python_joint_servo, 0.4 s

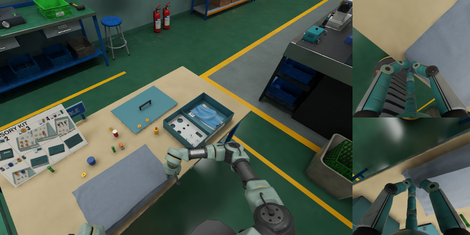R joints 53 42 -69 102 -155 108 165, 479 -225 65, 6 0 -100, 81 59 5, 0, tips 0 -4 148, 9 4 149, -5 5 149. L joints 87 40 -121 107 -132 67 45, 480 216 67, 16 0 -99, 96 -24 15, 1, tips 0 4 148, 8 -7 147, -8 -7 148. Torso joints 454. Base. Camera 198 76 1062, 43 -47 -77, -69 -72 5
right.servo_j([0.926, 0.728, -1.200, 1.787, -2.699, 1.877, 2.878])
right.gripper.move(0.000)
right.move_thumb(0.000, -0.004, 0.148)
right.move_index(0.009, 0.004, 0.149)
right.move_middle(-0.005, 0.005, 0.149)
left.servo_j([1.518, 0.697, -2.108, 1.872, -2.309, 1.172, 0.783])
left.gripper.move(0.001)
left.move_thumb(0.000, 0.004, 0.148)
left.move_index(0.008, -0.007, 0.147)
left.move_middle(-0.008, -0.007, 0.148)
torso.move(0.454)
base.move(0.000, 0.000, 0.000)

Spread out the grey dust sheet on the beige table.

right.servo_j([1.033, 0.674, -1.202, 1.647, -2.635, 1.955, 2.810])
right.gripper.move(0.009)
right.move_thumb(0.000, 0.010, 0.140)
right.move_index(-0.010, -0.006, 0.136)
right.move_middle(0.013, -0.007, 0.136)
left.servo_j([1.588, 0.643, -2.087, 1.706, -2.054, 1.206, 0.613])
left.gripper.move(0.002)
left.move_thumb(0.000, -0.009, 0.140)
left.move_index(-0.007, 0.004, 0.137)
left.move_middle(0.007, 0.004, 0.138)
